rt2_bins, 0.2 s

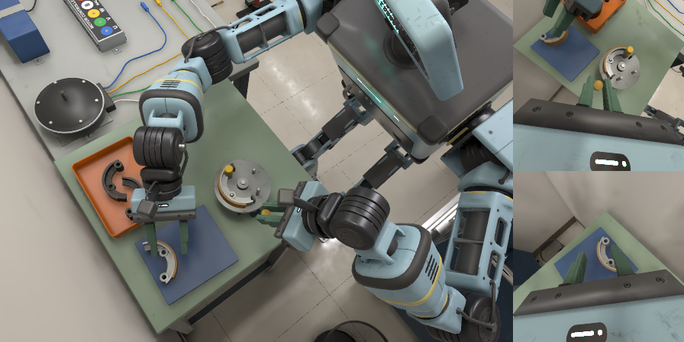R 700 13 89, 35 57 -75, 86 -51 0, 46. L 521 79 151, 28 -56 -78, -89 -46 0, 17. Base. Camera 727 205 830, -32 -28 -90, -80 60 10

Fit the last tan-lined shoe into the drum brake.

0 128 133 129 128 129 130 149 128 128 128 128 128 128 255 128 128 128
